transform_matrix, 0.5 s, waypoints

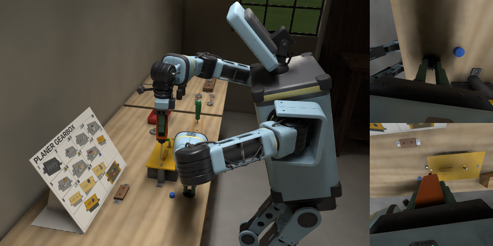R 472 111 258, 1 0 -100, 13 -99 0, 42. L 349 163 20, 1 0 -100, 98 -21 1, 20. Base. Camera 231 1200 815, 13 -89 -44, -99 -16 4
right matrix: 0.991 0.135 0.009 0.472 0.135 -0.991 -0.002 0.111 0.009 0.003 -1.000 0.258; gripper: 0.042
left matrix: 0.206 0.978 0.008 0.349 0.978 -0.206 0.003 0.163 0.004 0.007 -1.000 0.020; gripper: 0.020
base: 0.000 0.000 0.000

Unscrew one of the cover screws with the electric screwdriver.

right matrix: 0.990 0.138 0.008 0.472 0.138 -0.990 -0.001 0.109 0.007 0.002 -1.000 0.240; gripper: 0.032
left matrix: 0.206 0.979 0.008 0.349 0.979 -0.206 0.003 0.163 0.005 0.007 -1.000 0.026; gripper: 0.035
